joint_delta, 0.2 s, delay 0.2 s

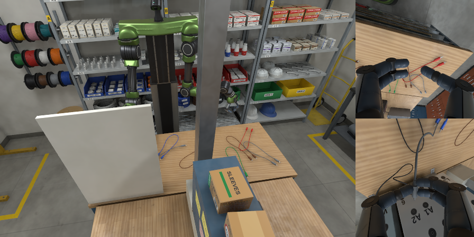R joints 13 19 100 -15 -101 -96, 618 -316 199, 34 36 -87, 4 92 39, 4, tips 0 -11 127, 12 10 130, -12 11 131. L joints 50 -11 128 -22 -81 -129, 304 520 152, 23 4 -97, -17 99 0, 21, tips 0 20 129, 12 -19 131, -12 -19 131. Torso joints 763. Base. Camera 1505 -45 1113, -78 8 -63, 13 99 -3

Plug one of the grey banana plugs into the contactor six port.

R502611208430642387496t500509495i500492496m500491495 L500500500500500500499t500500500i500500500m500499500 B500500500
